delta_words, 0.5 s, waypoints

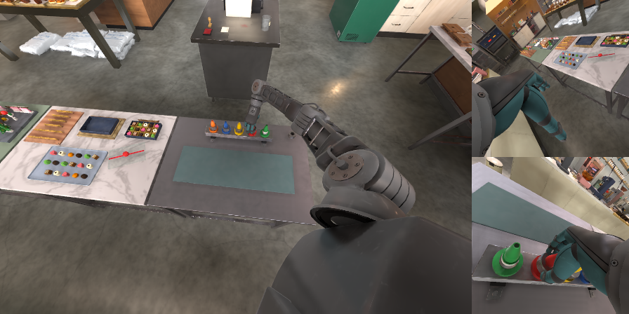R 95 731 581, 1 100 0, -44 0 -90, 42, tips 15 16 125, 24 73 126, 6 73 126, -10 40 66. L -487 381 -119, 0 100 0, 86 0 -50, 96, tips 15 12 123, 21 -106 124, 4 -106 125, -13 -107 122. Base. Head -60 62. Camera 819, 0 88 47, 100 0 0

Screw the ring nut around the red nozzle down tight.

R down 1 away 1 cw 42 close 19t503531492i498486497m500488496r500500495 L right 0 B500500500 E500500
